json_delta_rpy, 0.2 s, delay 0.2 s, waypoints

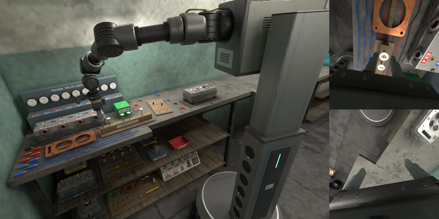R 450 -260 1103, 0 0 -100, 48 88 0, 110. L 264 775 907, 0 0 -100, 97 25 0, 36. Base. Camera -598 596 1341, 87 -19 -45, -24 -97 -6

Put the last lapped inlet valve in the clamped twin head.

{"right": {"position": {"x": -0.4, "y": -0.3, "z": 0.4}, "rotation": {"roll": -0.2, "pitch": -0.2, "yaw": 0.8}}, "left": {"position": {"x": -0.1, "y": -0.6, "z": -5.7}, "rotation": {"roll": 0.1, "pitch": -0.1, "yaw": 0.0}}, "base": {"forward": 0.4, "left": 0.0, "turn_left": 0.0}}
